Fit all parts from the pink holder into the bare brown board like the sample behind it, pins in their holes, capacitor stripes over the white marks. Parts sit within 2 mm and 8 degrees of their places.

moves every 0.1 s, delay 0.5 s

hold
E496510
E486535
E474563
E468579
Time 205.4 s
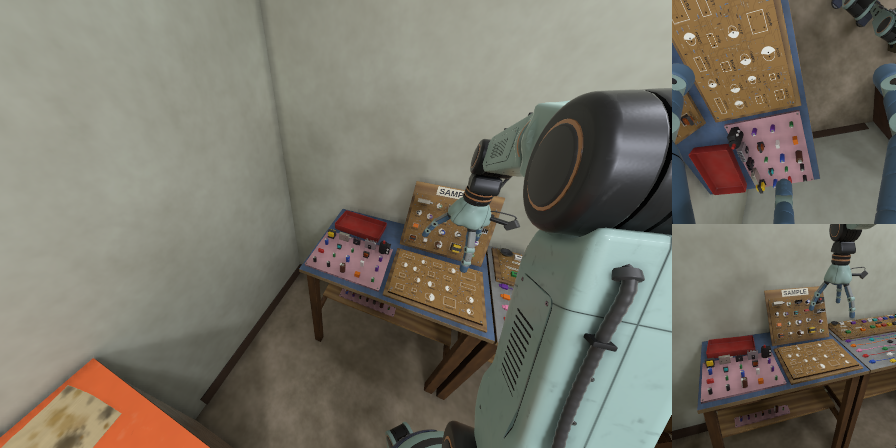C539 R585609364501600501408501461142t500418647i571541647m429541647e554516288 E477539

E470573
E481548
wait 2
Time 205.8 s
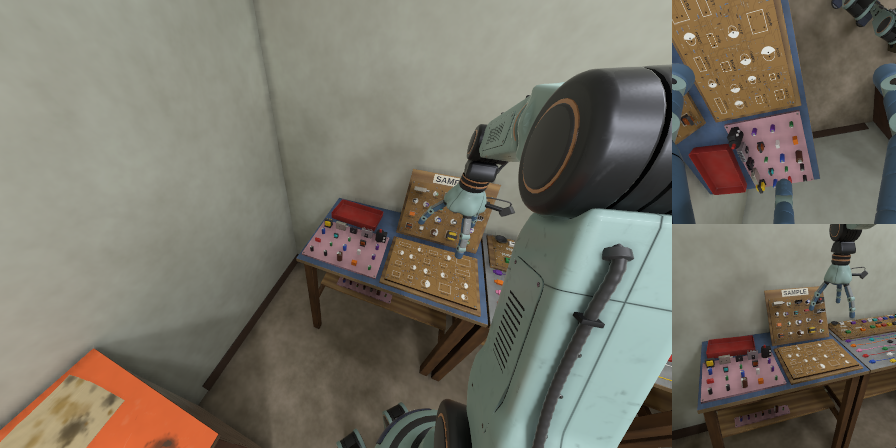C546 R579606369501600501410501457142t500418647i571541647m429541647e551514292 E474546

hold
hold
hold
hold
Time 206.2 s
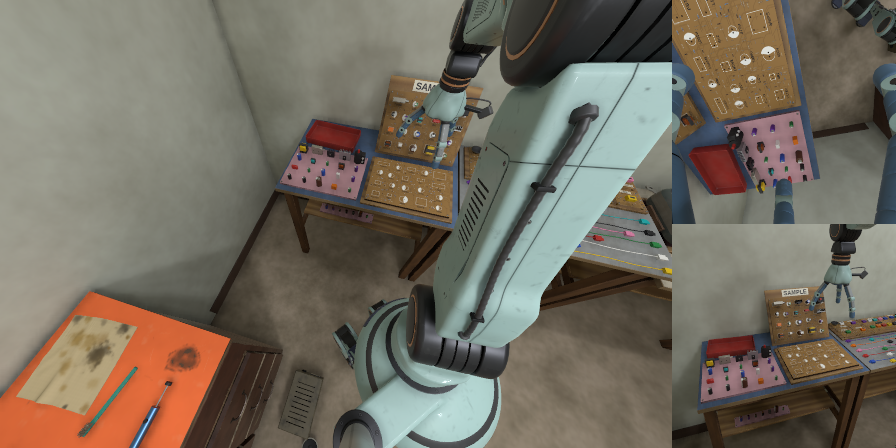C560 R565602380501600501415501448142t500418647i571541647m429541647e545510300 E468560

B501500500
B509501500
B523503500
B538505500
B550507500
B555507500
B556507500
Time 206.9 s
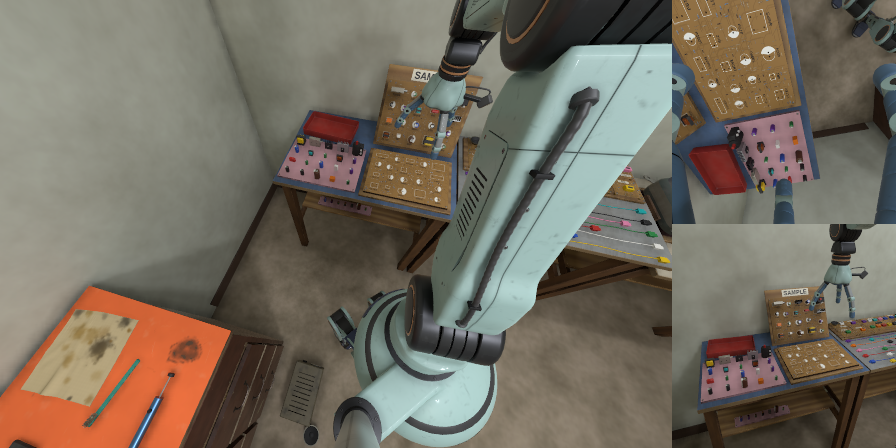C561 R564602380500600501415501448142t500418647i571541647m429541647e544510302 E468561

B551507500
B543506500
B530504500
B515502500
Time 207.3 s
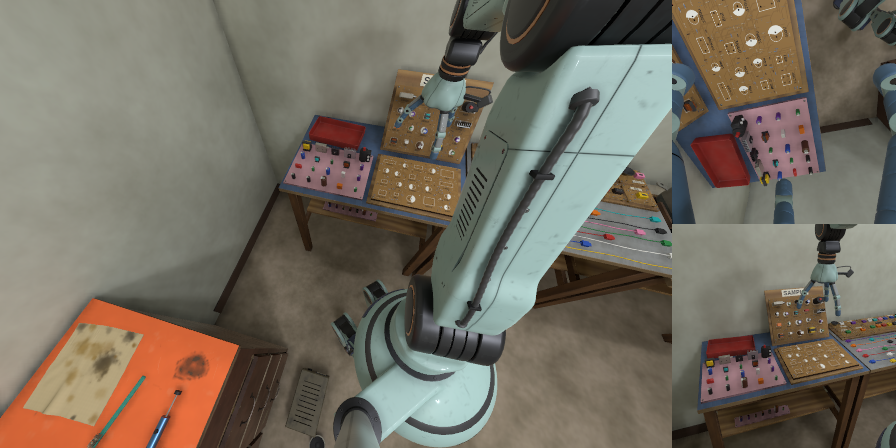C561 R564602380500600501415501448142t500418647i571541647m429541647e543510303 E468561

hold
hold
hold
hold
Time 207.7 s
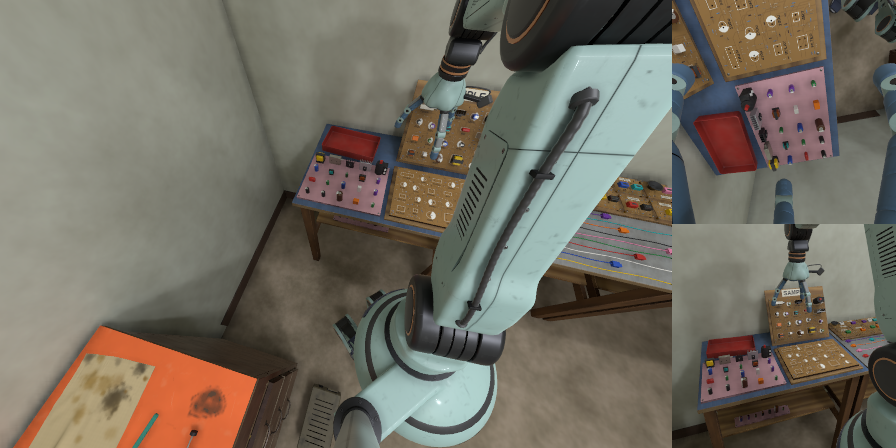C561 R565602380501600501415501448142t500418647i571541647m429541647e545510301 E468561

hold
hold
R501500498500501500500
R506504492500507500500
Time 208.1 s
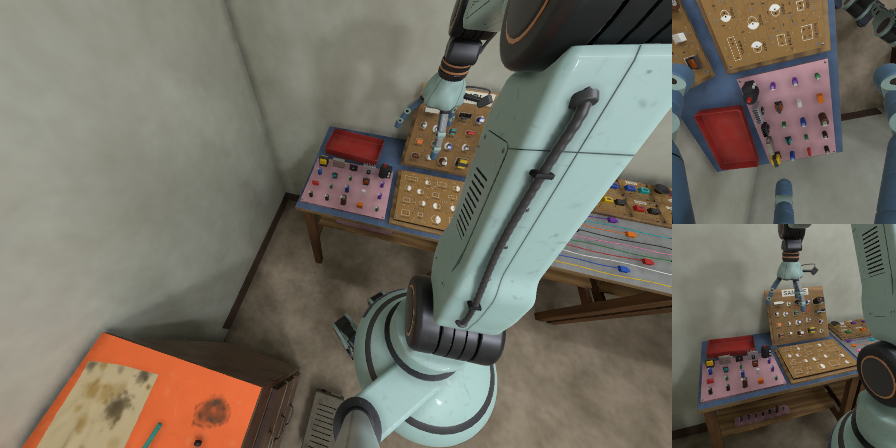C561 R564602380500600501415501448142t500418647i571541647m429541647e545510301 E468561

R513509485500515500500
R522513476500524500500
R528517469500531500500
R531519464499534500500
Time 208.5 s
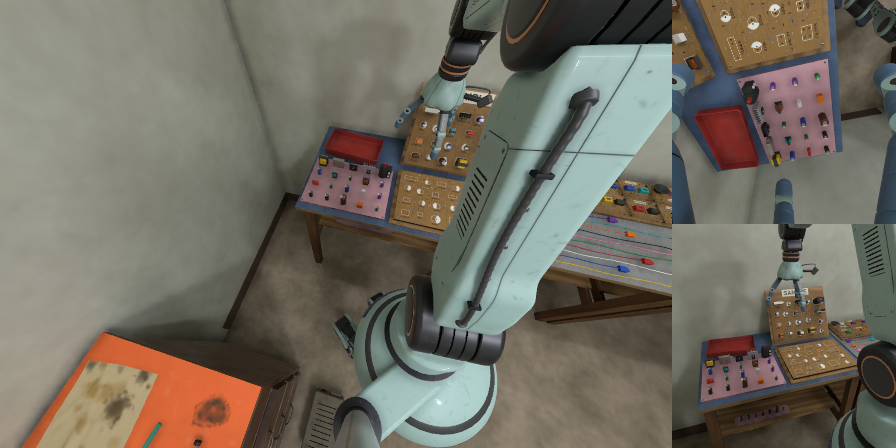C561 R564602380501600501415501448142t500418647i571541647m429541647e545510301 E468561

R531519464499534500500
R530519465499534500500
R528518467500534499500
R524516471500534499500
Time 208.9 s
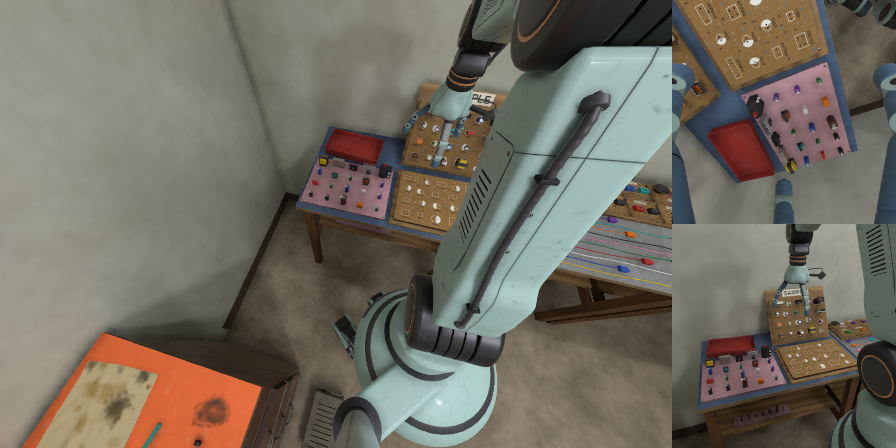C561 R572607372500600501403501474142t500418647i571541647m429541647e546508296 E468561

R520513477499532500500
R516510482499526500500
R512507487499519500500
R505503494499510499500
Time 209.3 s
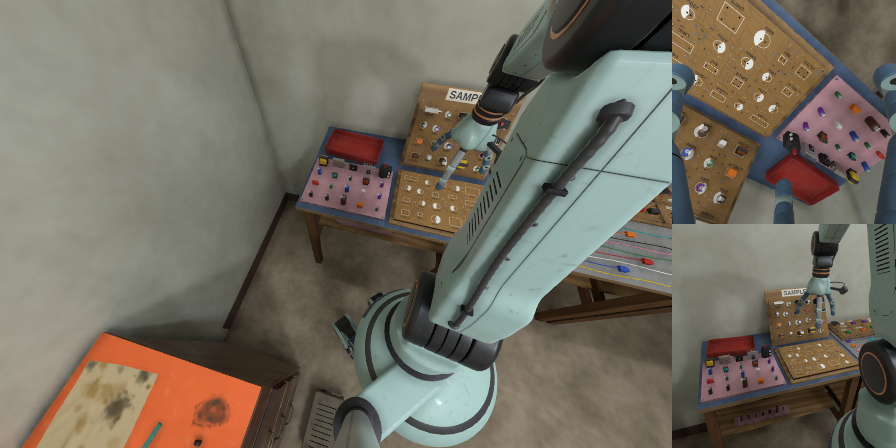C561 R585615356500600500403499526142t500418647i571541647m429541647e549506292 E468561

R501501498500503499500
hold
hold
R493505503500498500500t500505500i495497500m505497500
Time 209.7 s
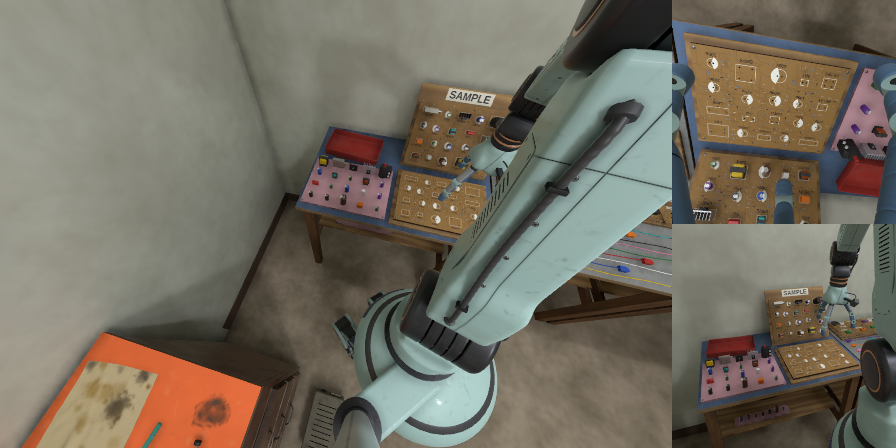C561 R593621347499600500424499565142t500418647i571541647m429541647e551506291 E468561

R486510506500497500500t500512500i490494500m510494500
R480513508500496500500t500511500i490494500m510494500
R477515509500495500500t500509499i491495499m509495499
R473518510500495500500t500506500i491495500m509495500
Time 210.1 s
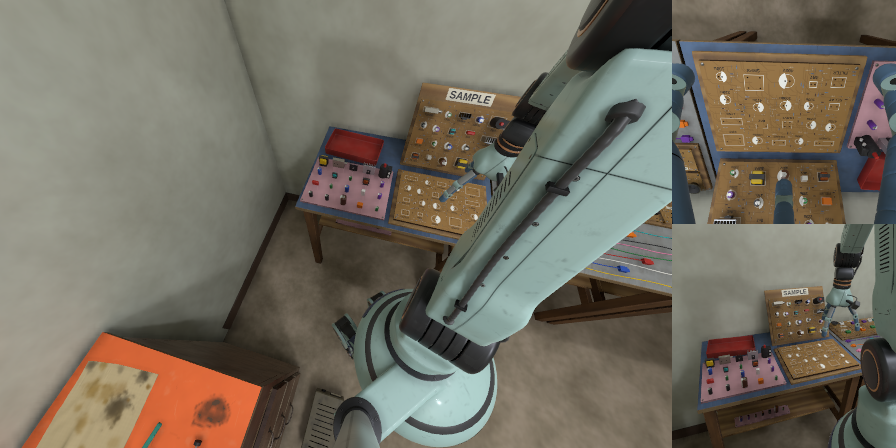C561 R594621345500600500428500569142t500418647i571541647m429541647e551506291 E468561

R471520511500494500500t500505500i490495500m510495500
R469521512500494500500t500506500i490494500m510494500
R469521512500494501500t500507500i490494500m510494500
R468521512500494501500t500508500i490494500m510494500
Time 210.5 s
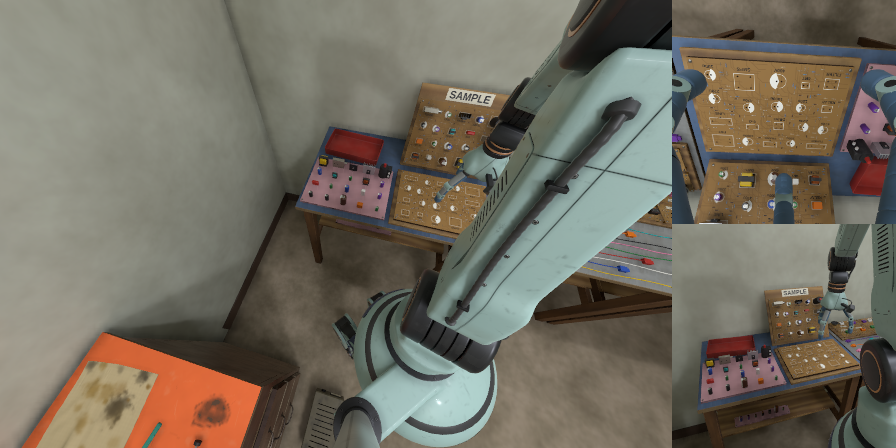C561 R587626348500600500424500565123t500430647i560535647m440535647e550507294 E468561

R469521512501494500500t500508500i490494500m510494500
R468521512501494500500t500508500i490494500m510494500
R468521512500493501500t500509500i490494500m510494500
R469521512500493501500t500509500i489494500m511494500
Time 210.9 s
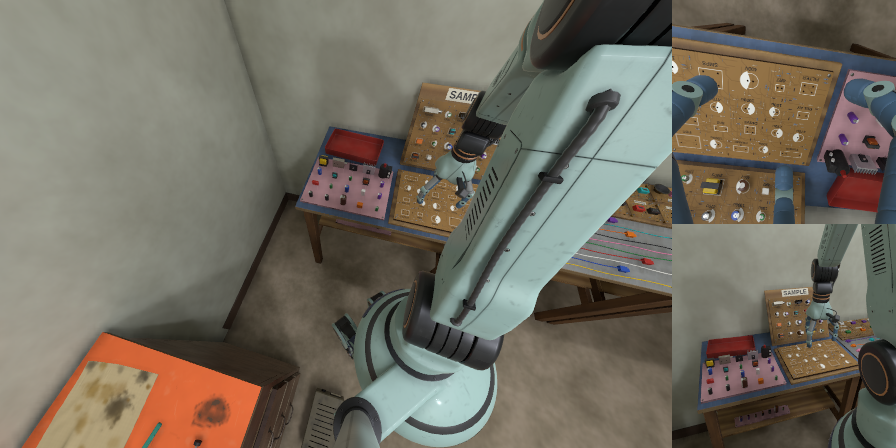C561 R574635353501600500419501559101t500437647i549528647m451528647e548510300 E468561

R469521512501494500500t500511500i489494500m511494500
R469521512501494500500t500512500i489494500m511494500
R470520512500494501500t500512500i495497500m505497500
R469521512500494501500t500512500i495497500m505497500
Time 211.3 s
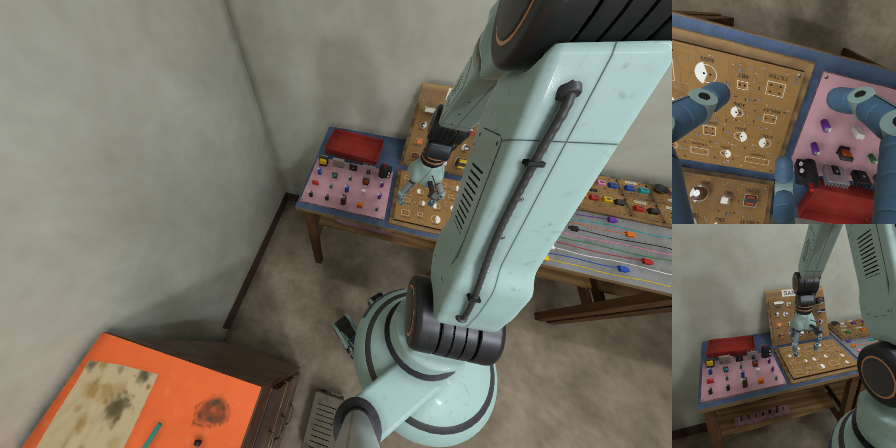C561 R560644359501600500414501551076t500447647i537521647m463521647e545514309 E468561

R471520511501494501500t500513500
R475519509501494500500t500502499i495497498m505497498
R479517508500494500500t500505498i491494496m510494496
R483515506500495501500t500503499i497498499m503498499
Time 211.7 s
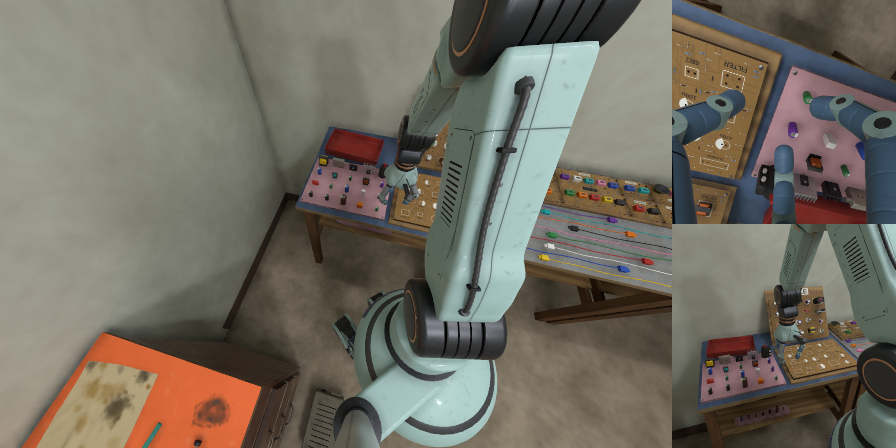C561 R547653364501600500409501542048t500461647i525514647m475514647e540520318 E468561

R486514505500495501500t500508498i495497498m505497498
R490513504500496500500t500509498i492496497m507496497
R493511503501497500500t500498501i502502501m497502501
R497506501t500497502i507504503m493504503
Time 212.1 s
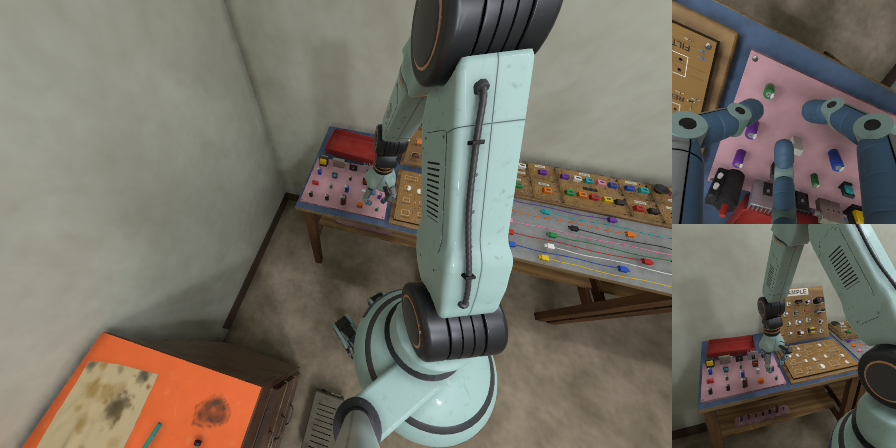C561 R534662369501600500406501533033t500472646i520512646m480512646e534526325 E468561

R499502500
R500500500
hold
R500500500
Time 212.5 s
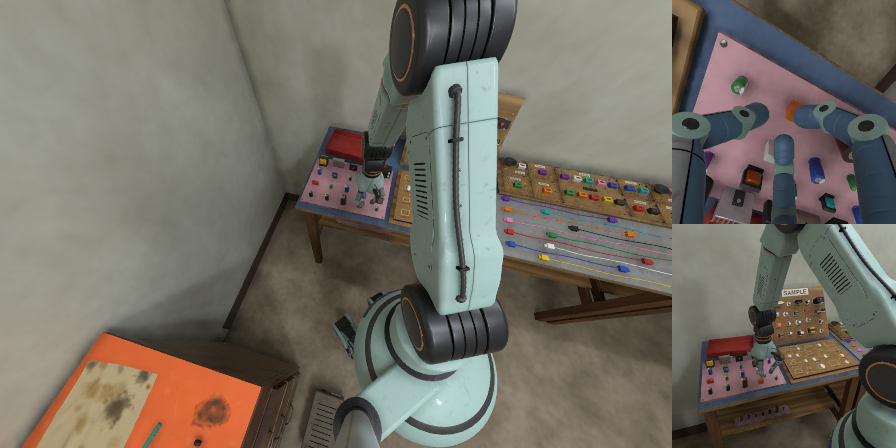C561 R529668371500600500404500527016t500480644i512507643m487507643e531531329 E468561

R498503501
R496507502
R497512502
R499514501
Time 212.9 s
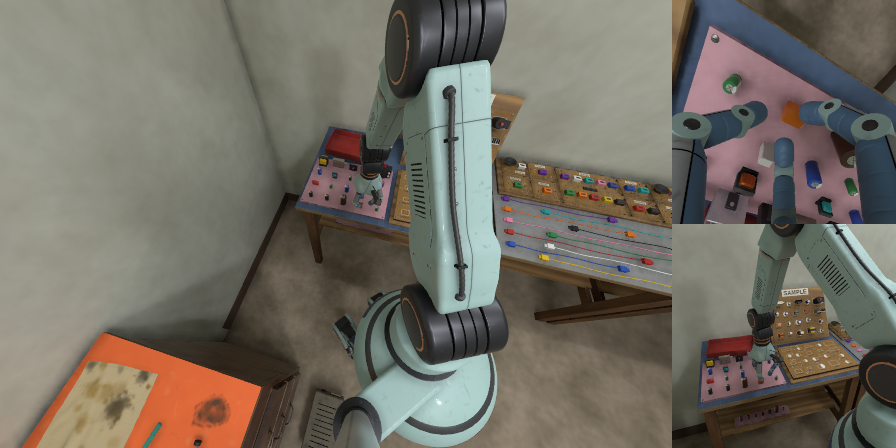C561 R528669372500600501403500526031t500476646i520512646m480512646e531531329 E468561

R500512501
R500509500
hold
hold
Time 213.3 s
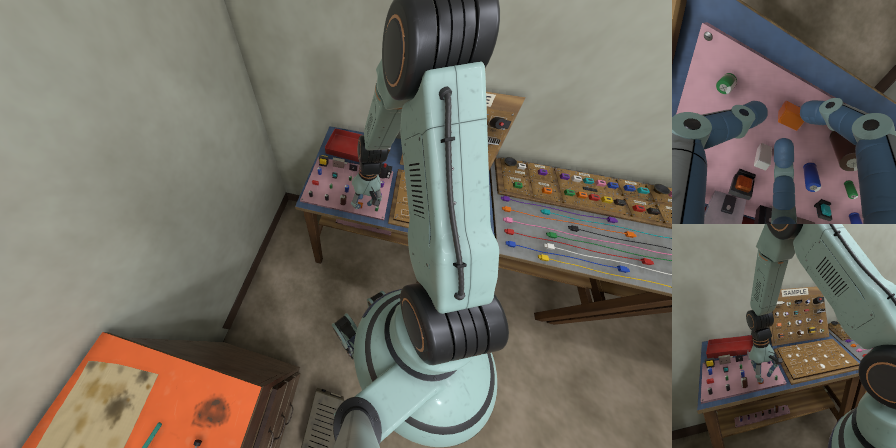C561 R527672372500600500403500526031t500476646i521512647m480512647e530533331 E468561

R500500500
hold
Ri497498500m503498500
hold
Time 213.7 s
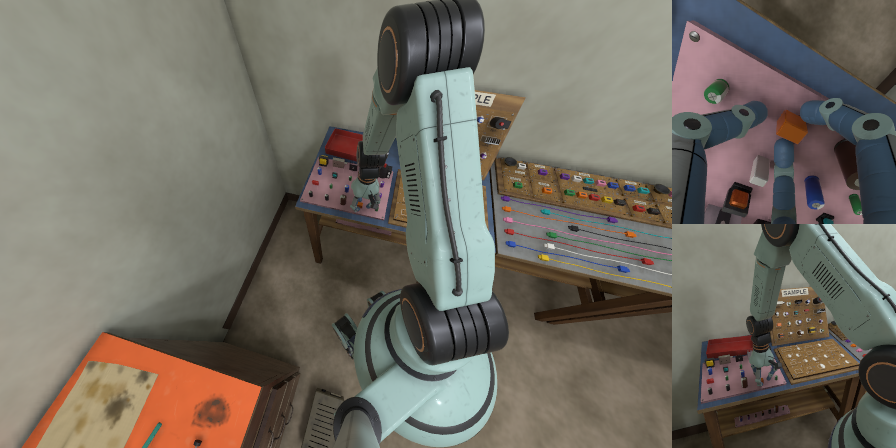C561 R527676372500600501403500526031t500476646i521512647m480512647e530536333 E468561

hold
Ri497498500m503498500
Ri497498500m503498500
Ri497498500m503498500
Ri497498500m503498500
Ri497498500m503498500
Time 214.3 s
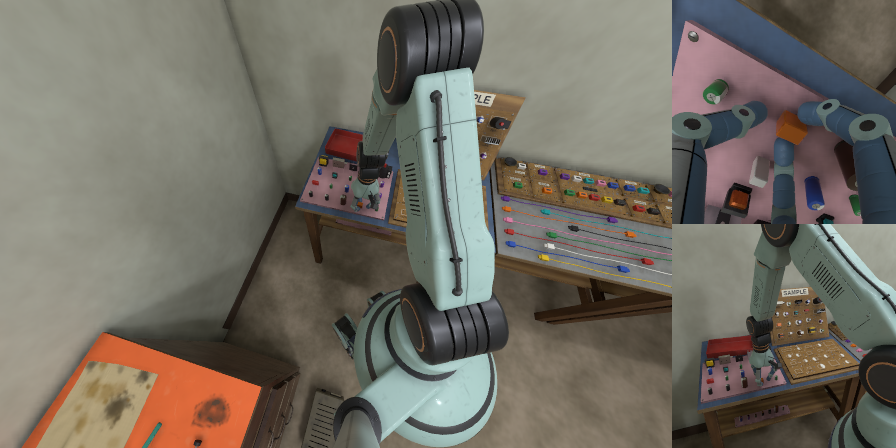C561 R527676372500600501403500526027t500476646i518510647m482510647e530536334 E468561

Ri496499500m503499500
Rm504499500
Ri496500500
Ri495500499m505500499
Ri494500498m507499498
Ri492499497m508499497
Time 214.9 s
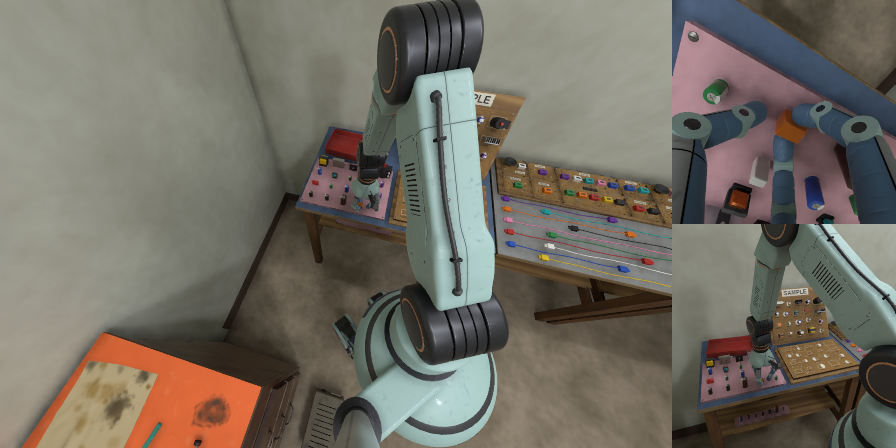C561 R527676372500600501403500526022t500476646i515508647m485508647e530536333 E468561

R500496500
R502489500
R511478502
R523472503
R540479505
R555489507
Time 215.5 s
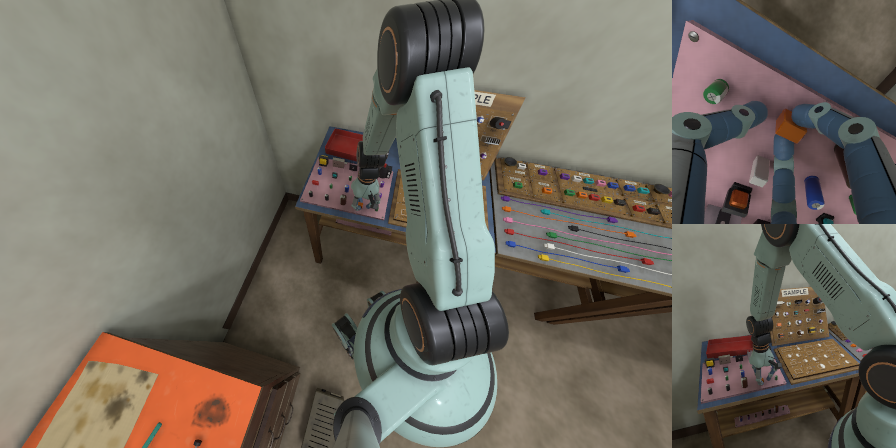C561 R527676372500600501403500526021t500476646i514508648m486508648e530535333 E468561

R561496509
R559498508
R553500507
R543503506
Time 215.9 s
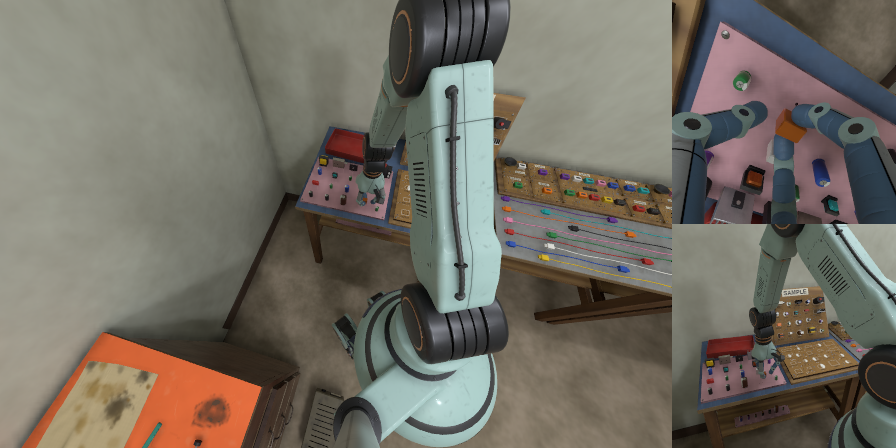C561 R534667373500600501403500526021t500476646i514508648m486508648e536529328 E468561

R532507504
R521510503501499499500
R509509501
R502505500500500499500
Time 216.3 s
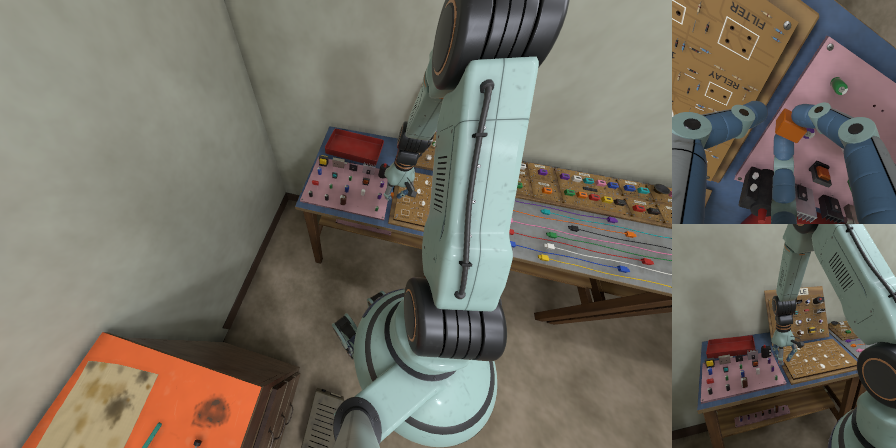C561 R560665376500600500403499526021t500476646i514508648m486508648e549530330 E468561

R500502500
hold
hold
R500504501
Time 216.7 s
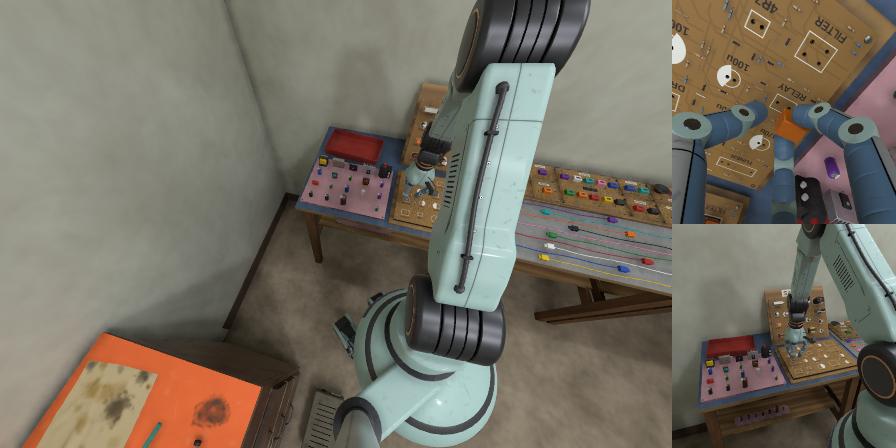C561 R573668378500600501403500525021t500476646i514508648m486508648e555533332 E468561

R500507501
R500508501
R500506500
R500506500
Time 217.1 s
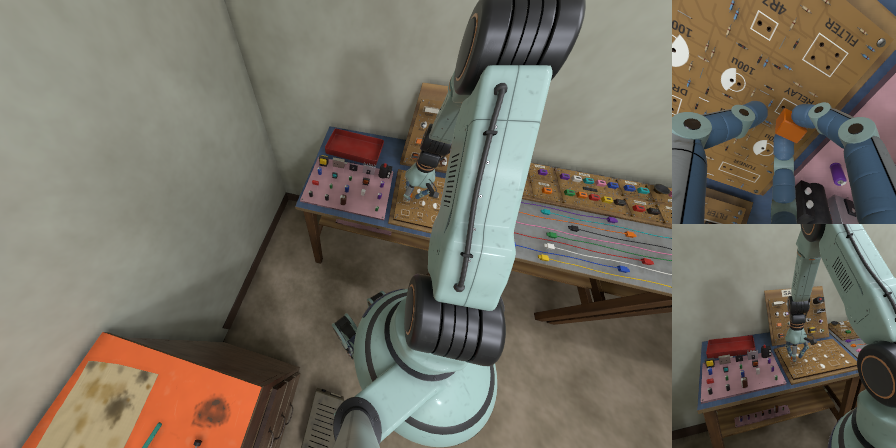C561 R573669378501600501403501525021t500476646i514508648m486508648e555534333 E468561

R500507500
hold
hold
Ri494499498m502499499
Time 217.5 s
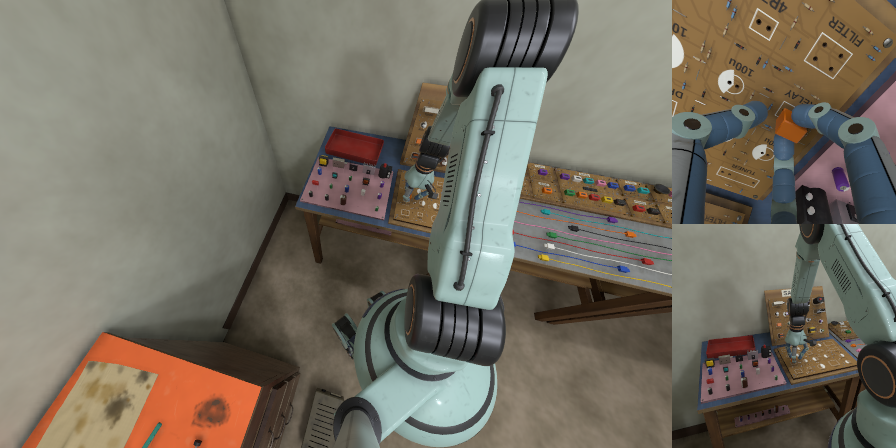C561 R573672378501600501403501525021t500476646i514508648m486508648e555536335 E468561

R500500500i498500500m501500500
Rt500499500i501501500m499501500
R500498500t500496500i503502500m498502500
R500493500i504502500m497502500
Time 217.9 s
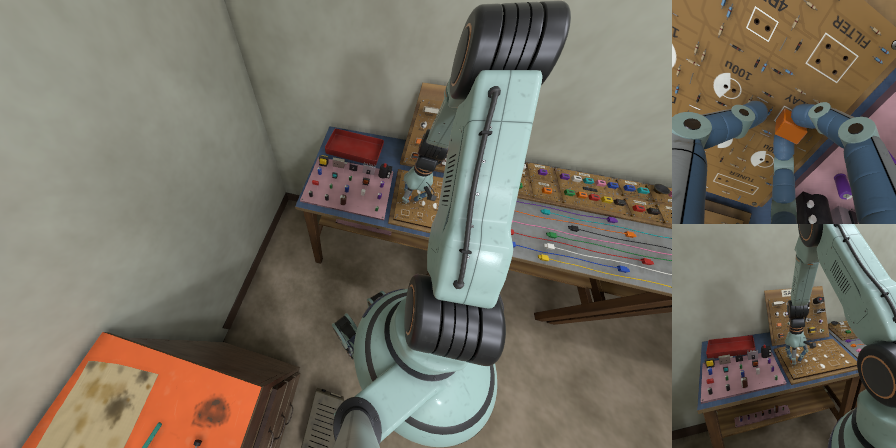C561 R573673378501600501403501525021t500476646i514508648m486507648e556537336 E468561

R498487501t500501500
R486481506500498500500t500503500i506504499m494504499
R472479512500495500500i504503499m495503499
R457485519500492500500i502502499m497502499
R447494524500490500500
R443498526500489500500
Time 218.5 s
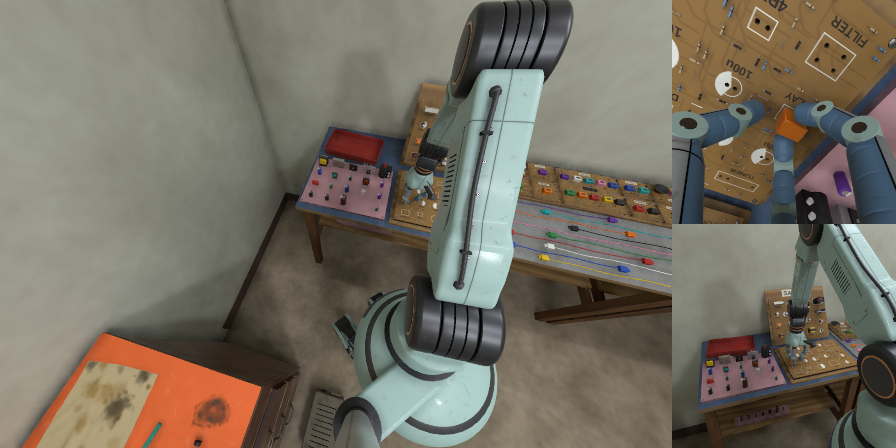C561 R573671378501600501403501525028t500473646i517509648m483509648e555535334 E468561

R443500526500489501500
R443499526500489501500
R442499526500489501500
R442499526500489501500
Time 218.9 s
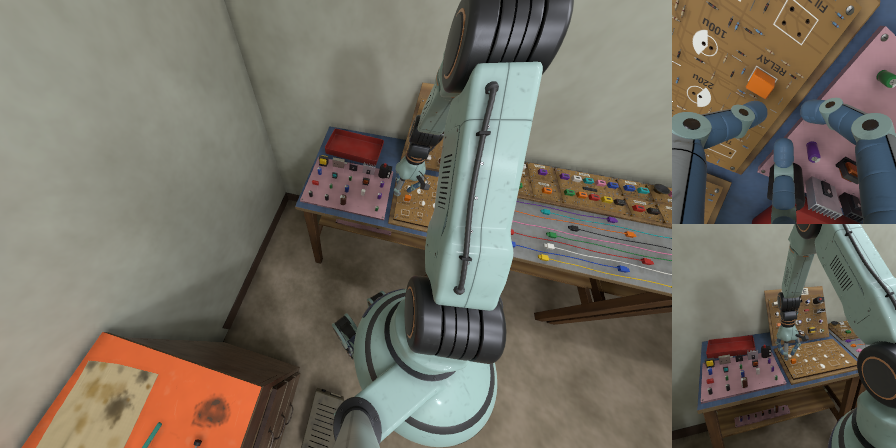C561 R559664385501600501401501516032t500476646i521512647m479512647e545533333 E468561

R444501525500489500500
R447505524500489500500
R452510521501489501500
R467518514501491501500
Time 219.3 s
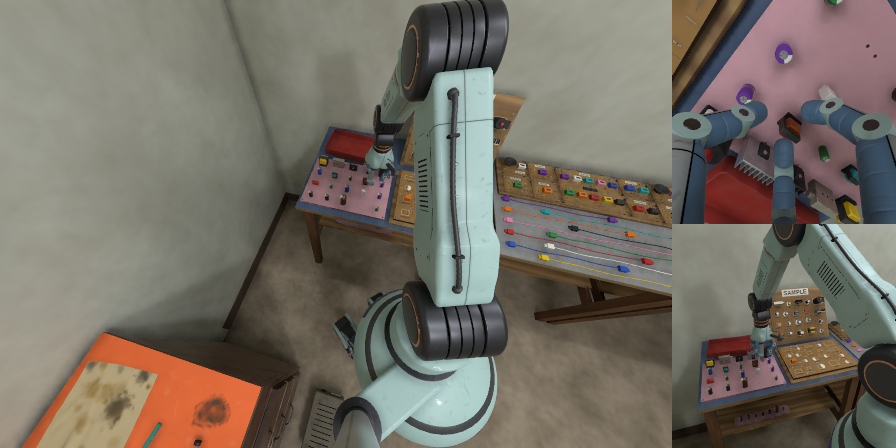C561 R533663397501600501400501499032t500476646i521512647m479512647e533539337 E468561

R482524508500494501500
R493523504
R499517501
R501511500
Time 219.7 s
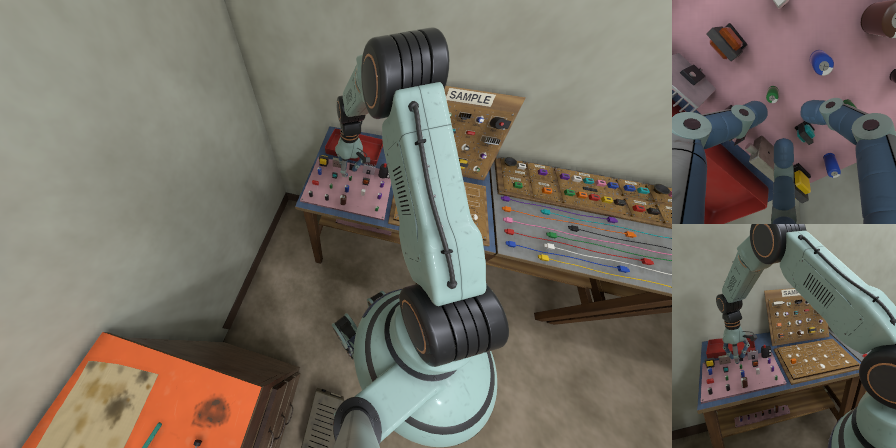C561 R509665408501600500402501483032t500476646i521512647m479512647e522550341 E468561

R501508500501500500500
hold
hold
hold
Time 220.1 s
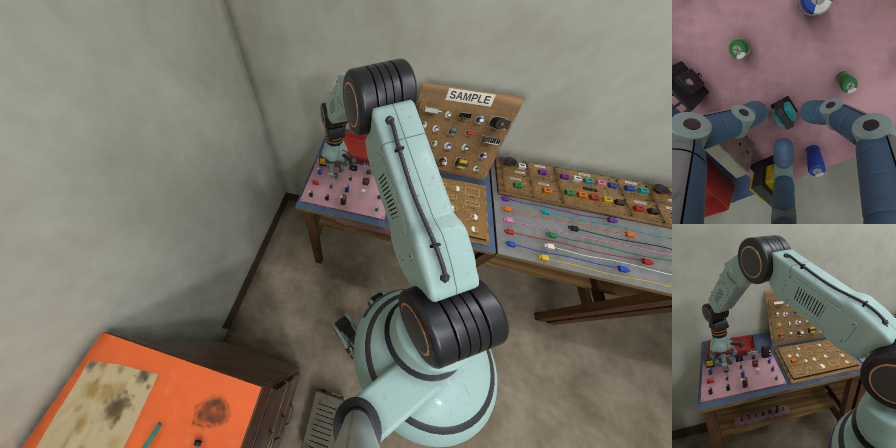C561 R501674411500600500403500475032t500476646i521512647m479512647e519558345 E468561

hold
R499501500t500504500i495497500m505498500
hold
Rt500504500i495497500m505497500
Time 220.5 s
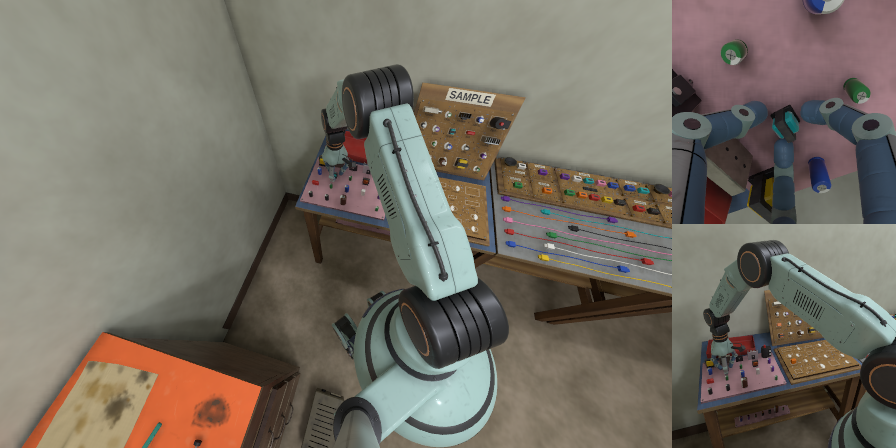C561 R502676411500600501403501475032t500476646i521512647m479512647e519559345 E468561

Rt500504500i496497500m505497500
Rt500504500i497498500m503498500
Rt500502499i496498498m504498498
R500500499t500505497i491495495m508495495
Rt500509495i486492492m513493492
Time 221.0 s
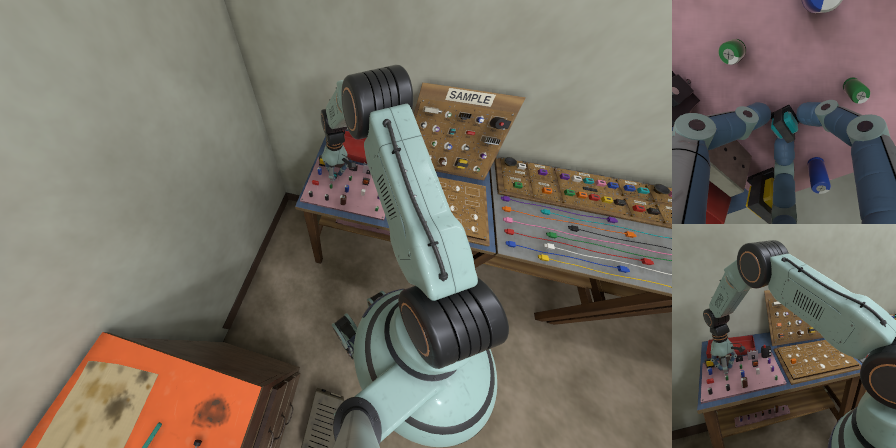C561 R501677411500600501403501475023t500480646i517510647m483510647e519560345 E468561

R500500500500499501500t500510496
R500499501m512494494
R500494500500500500500
R501488499
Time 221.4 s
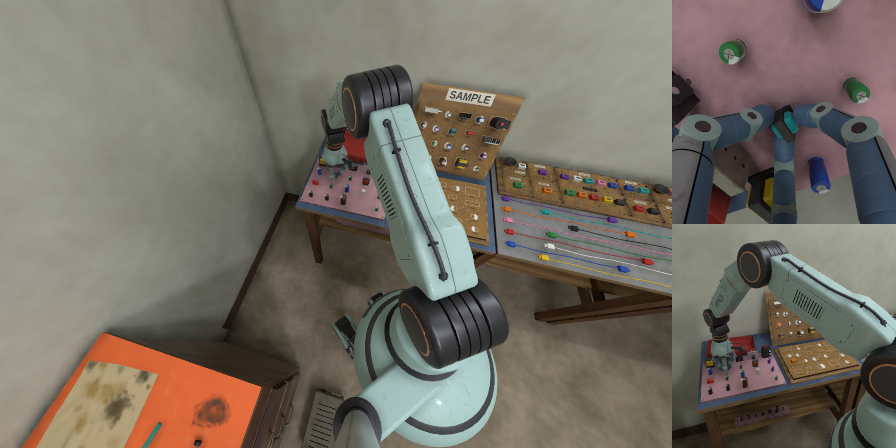C561 R501677411500600501403501475017t500482646i514508646m486508646e519559345 E468561

R509477497
R521468495
R538475490
R554486487
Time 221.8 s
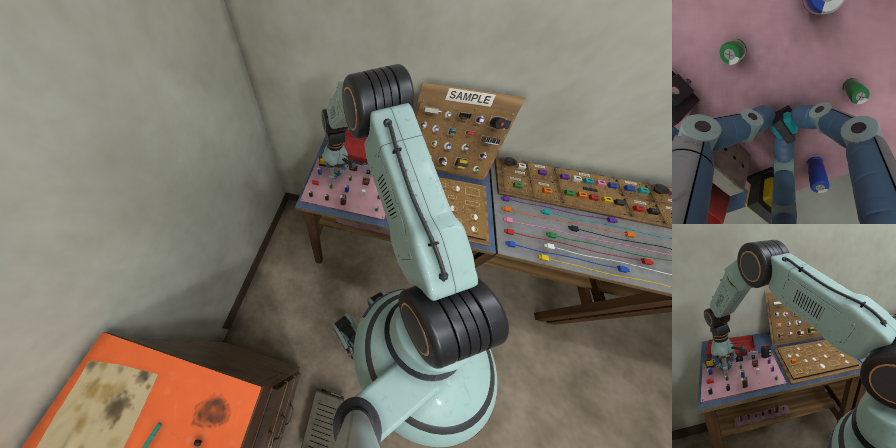C561 R501676411500600501403500475015t500483646i514508646m487508645e519559345 E468561

R561495485
R561499484
R562501484
R562501484
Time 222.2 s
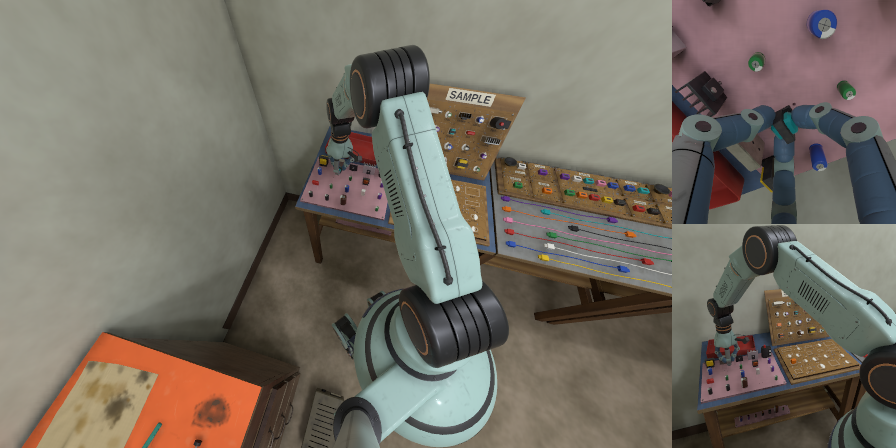C561 R511665408500600501403500475015t500484646i514508646m487508646e525548341 E468561

R561500484
R562500484
R562501485
R560501485
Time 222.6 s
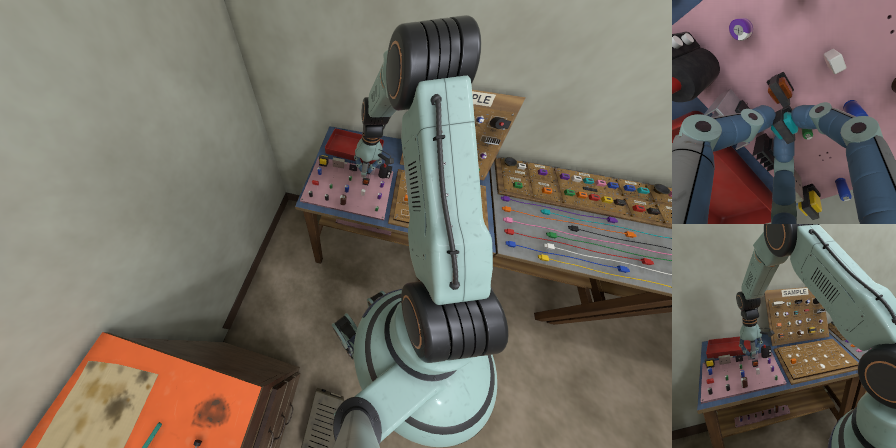C561 R538664401500600501403500475015t500484646i514508646m487508646e538541338 E468561

R561500484
R559501484
R553502486
R544504489
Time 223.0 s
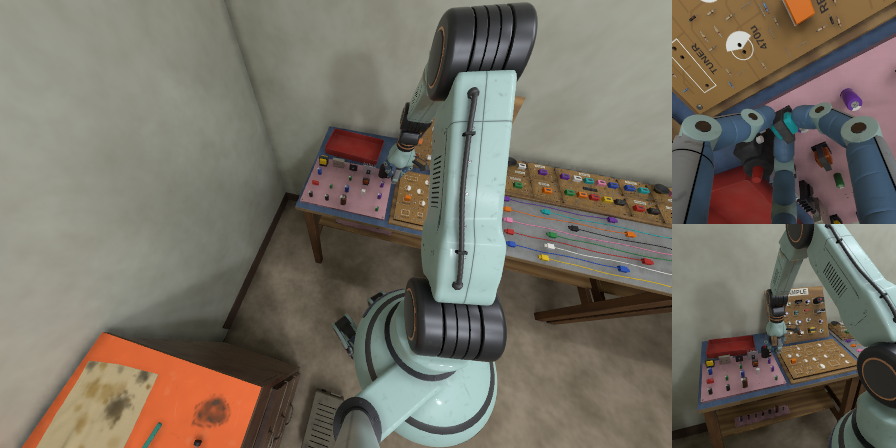C561 R565664394500600501403500475015t500484646i514508646m487508646e551538337 E468561

R531508492
R519510495
R509508498
R503506500
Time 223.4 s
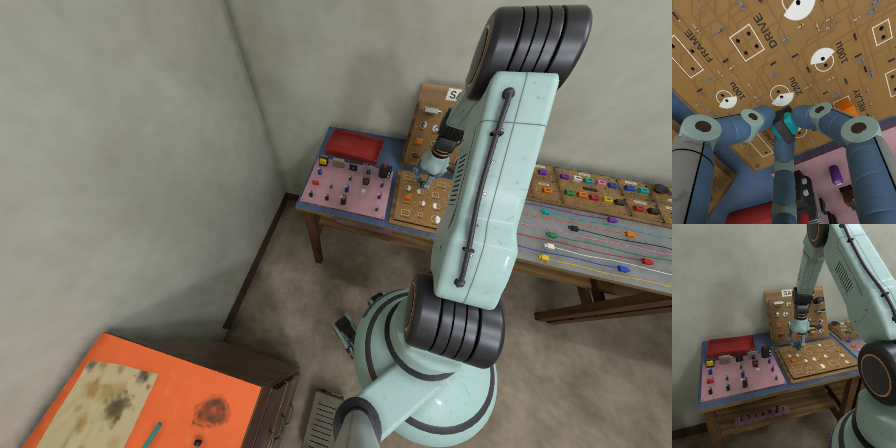C561 R591665387500600501403500475015t500484646i514508646m487508646e565538335 E468561

hold
hold
hold
R500505500499502498500
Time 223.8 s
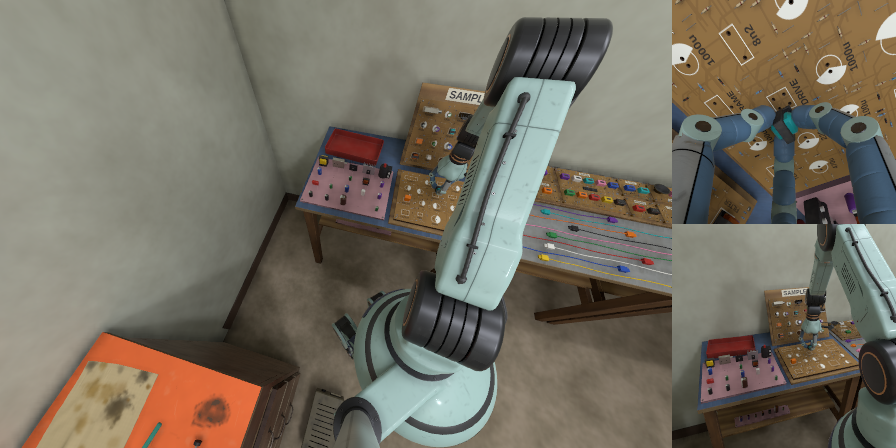C561 R601668384500600501403500475015t500484646i514508646m487508646e571541335 E468561

R500509500499503496500
R499509500499502497500
R499507499
R500506500
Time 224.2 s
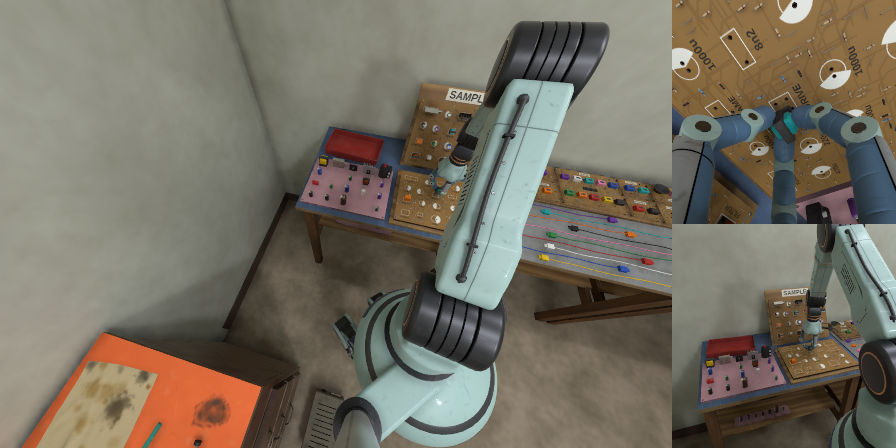C561 R601669385500600501403500475015t500484646i514508646m487508646e571541335 E468561

R500506500
R500505500
hold
Rt500509496m511494495
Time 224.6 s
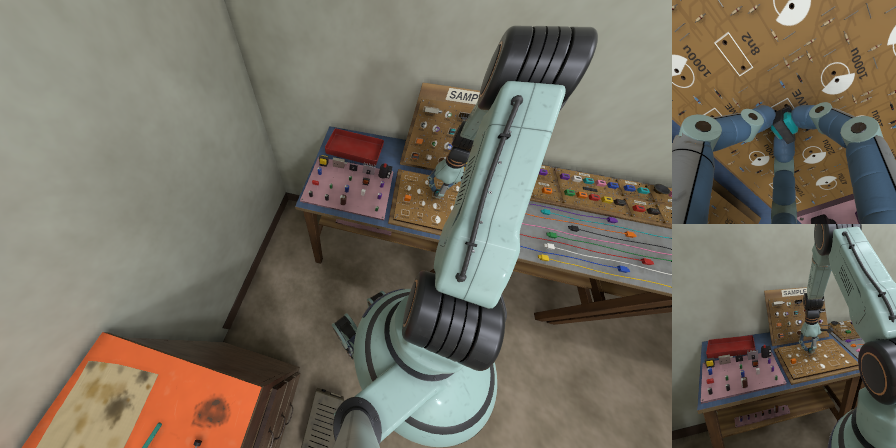C561 R601673384504600499403504478015t500484646i514508646m487508646e570543337 E468561

hold
Rt500507497i490494495m508496496
Rt500502499i497498499m503498499
R500500499t500499500i501501500m499500500
